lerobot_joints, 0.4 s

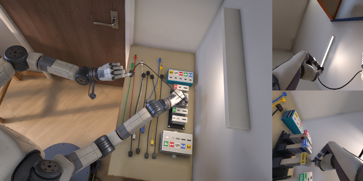R joints 36 11 22 73 -16 -38 -33, 716 -545 935, 30 -70 -65, 93 7 36, 0, tips 7 37 125, 16 53 126, 6 45 63, -11 43 57, -22 42 51. L joints 80 6 -93 81 -81 -32 129, 594 -254 1169, 67 -73 -13, 26 40 -88, 0, tips 17 -38 124, 17 -56 126, 7 -45 63, -10 -43 56, -22 -41 51. Torso joints 702. Base. Camera 207 -480 2000, 37 17 -91, 50 -86 4
{"right_j1.pos": 35.5, "right_j2.pos": 10.9, "right_j3.pos": 21.7, "right_j4.pos": 73.3, "right_j5.pos": -16.1, "right_j6.pos": -38.2, "right_j7.pos": -33.1, "right_grip.pos": 0, "right_thumb_x.pos": 7.0, "right_thumb_y.pos": 37.4, "right_thumb_z.pos": 124.7, "right_index_x.pos": 16.4, "right_index_y.pos": 52.6, "right_index_z.pos": 125.9, "right_middle_x.pos": 6.5, "right_middle_y.pos": 44.5, "right_middle_z.pos": 63.1, "right_ring_x.pos": -10.5, "right_ring_y.pos": 42.9, "right_ring_z.pos": 56.6, "right_little_x.pos": -21.8, "right_little_y.pos": 41.6, "right_little_z.pos": 51.2, "left_j1.pos": 79.7, "left_j2.pos": 6.2, "left_j3.pos": -92.5, "left_j4.pos": 81.5, "left_j5.pos": -81.2, "left_j6.pos": -32.0, "left_j7.pos": 129.4, "left_grip.pos": 0, "left_thumb_x.pos": 16.7, "left_thumb_y.pos": -37.8, "left_thumb_z.pos": 124.3, "left_index_x.pos": 17.2, "left_index_y.pos": -55.6, "left_index_z.pos": 125.9, "left_middle_x.pos": 6.6, "left_middle_y.pos": -45.2, "left_middle_z.pos": 62.8, "left_ring_x.pos": -10.0, "left_ring_y.pos": -43.5, "left_ring_z.pos": 55.8, "left_little_x.pos": -21.7, "left_little_y.pos": -41.4, "left_little_z.pos": 51.2, "t1.pos": 701.9, "forward.pos": 0.0, "left.pos": 0.0, "turn_left.pos": 0.0}

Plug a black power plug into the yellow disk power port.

{"right_j1.pos": 36.3, "right_j2.pos": 9.5, "right_j3.pos": 20.9, "right_j4.pos": 72.2, "right_j5.pos": -26.1, "right_j6.pos": -37.4, "right_j7.pos": -23.6, "right_grip.pos": 0, "right_thumb_x.pos": 16.0, "right_thumb_y.pos": 59.6, "right_thumb_z.pos": 117.7, "right_index_x.pos": 19.8, "right_index_y.pos": 33.3, "right_index_z.pos": 118.4, "right_middle_x.pos": 6.4, "right_middle_y.pos": 44.6, "right_middle_z.pos": 63.0, "right_ring_x.pos": -10.7, "right_ring_y.pos": 43.1, "right_ring_z.pos": 56.5, "right_little_x.pos": -21.3, "right_little_y.pos": 41.6, "right_little_z.pos": 51.0, "left_j1.pos": 79.8, "left_j2.pos": 6.3, "left_j3.pos": -92.5, "left_j4.pos": 81.6, "left_j5.pos": -81.1, "left_j6.pos": -32.0, "left_j7.pos": 129.4, "left_grip.pos": 0, "left_thumb_x.pos": 20.2, "left_thumb_y.pos": -59.9, "left_thumb_z.pos": 115.3, "left_index_x.pos": 20.5, "left_index_y.pos": -32.2, "left_index_z.pos": 115.3, "left_middle_x.pos": 6.6, "left_middle_y.pos": -45.2, "left_middle_z.pos": 62.7, "left_ring_x.pos": -10.2, "left_ring_y.pos": -43.7, "left_ring_z.pos": 55.5, "left_little_x.pos": -21.3, "left_little_y.pos": -41.4, "left_little_z.pos": 51.2, "t1.pos": 701.4, "forward.pos": 0.0, "left.pos": 0.0, "turn_left.pos": 0.0}
